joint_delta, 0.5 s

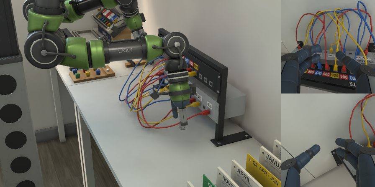R joints 13 -19 110 -23 -88 -84, 356 -288 946, 18 25 -95, 25 92 29, 32, tips 0 -25 146, 12 24 146, -12 24 147. L joints -41 -12 121 -34 -110 -66, 371 41 1055, 23 -23 -95, 20 96 -19, 31, tips 0 25 146, 12 -23 147, -12 -23 147. Torso joints 834. Base. Camera -115 -1194 1527, 32 84 -43, 93 -37 -3

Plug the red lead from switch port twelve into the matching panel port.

R500501499500500500518t500491500i500509500m500509500 L428368635478510551518t500509500i500491500m500491499 B500500500
